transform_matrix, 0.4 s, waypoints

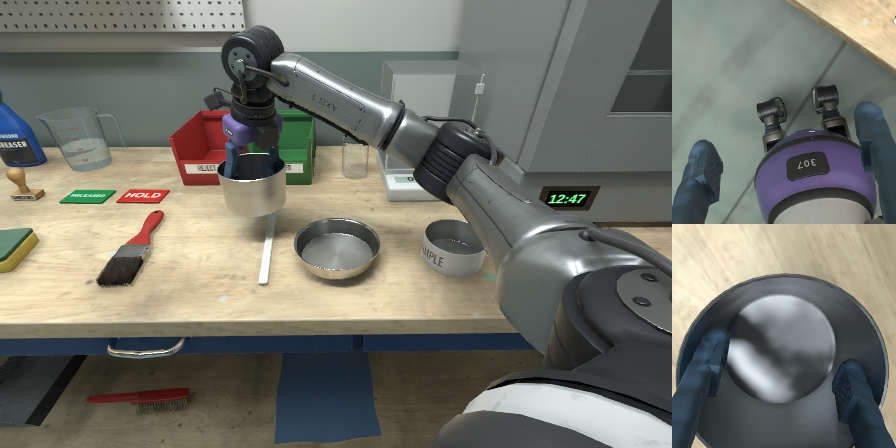R 595 -353 122, 26 0 -97, 0 -100 0, 80. L 445 -9 341, 0 0 -100, 0 -100 0, 100. Camera 102 -64 392, 58 -59 -56, -72 -70 0
right matrix: 0.967 -0.001 0.255 0.595 0.000 -1.000 -0.004 -0.353 0.255 0.004 -0.967 0.122; gripper: 0.080
left matrix: 1.000 0.000 -0.001 0.445 0.000 -1.000 0.000 -0.009 -0.001 0.000 -1.000 0.341; gripper: 0.100

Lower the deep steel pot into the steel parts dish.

right matrix: 0.969 0.001 0.246 0.504 0.001 -1.000 0.000 -0.377 0.246 0.000 -0.969 0.122; gripper: 0.095
left matrix: 1.000 0.000 0.000 0.445 0.000 -1.000 0.000 -0.009 0.000 0.000 -1.000 0.341
